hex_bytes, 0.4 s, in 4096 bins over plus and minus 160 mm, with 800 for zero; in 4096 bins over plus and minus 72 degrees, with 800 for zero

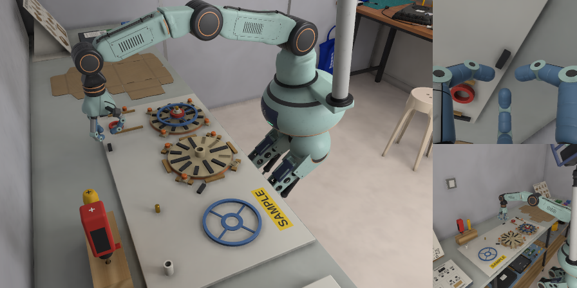R -350 611 863, 0 100 0, -94 0 -35, 29, tips 0 -23 133, 20 11 133, -19 11 132. Base. Camera 678, 0 60 80, 100 0 0

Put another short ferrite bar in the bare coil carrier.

80480F9BB800800800CBE800800800800800800800800800800800800
